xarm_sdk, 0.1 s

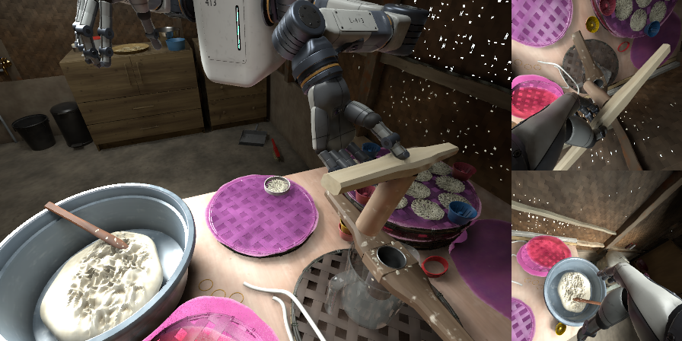R 457 45 478, 0 0 -100, 100 0 0, 96, tips 15 -12 123, 21 106 124, 4 106 125, -13 107 122, -28 104 102. L 456 477 378, 46 87 -14, 7 12 99, 17, tips 21 -38 124, 24 -72 126, 4 -67 125, -13 -61 123, -28 -78 109. Camera 795 453 581, -71 -37 -60, -45 89 -2
right.set_servo_cartesian([456.5, 45.0, 477.8, -180.0, 0.0, 90.1])
right.set_gripper_position(850)
right.move_thumb(14.9, -12.0, 123.1)
right.move_index(21.1, 105.6, 124.2)
right.move_middle(3.9, 106.3, 125.3)
right.move_ring(-12.6, 106.7, 121.6)
right.move_little(-28.2, 104.3, 102.2)
left.set_servo_cartesian([455.9, 476.8, 378.0, 98.1, -0.2, 152.0])
left.set_gripper_position(148)
left.move_thumb(20.9, -38.2, 123.9)
left.move_index(24.1, -72.4, 125.8)
left.move_middle(4.0, -67.4, 125.0)
left.move_ring(-13.1, -60.7, 123.3)
left.move_little(-27.6, -77.9, 109.0)

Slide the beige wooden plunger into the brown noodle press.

right.set_servo_cartesian([456.5, 44.8, 477.9, -180.0, 0.0, 90.1])
left.set_servo_cartesian([462.4, 500.7, 376.2, 93.9, -2.1, 150.1])
left.set_gripper_position(18)
left.move_thumb(21.3, -73.2, 104.8)
left.move_index(21.8, -49.4, 118.9)
left.move_middle(4.1, -63.6, 123.7)
left.move_ring(-12.0, -51.6, 120.0)
left.move_little(-28.0, -77.3, 108.9)
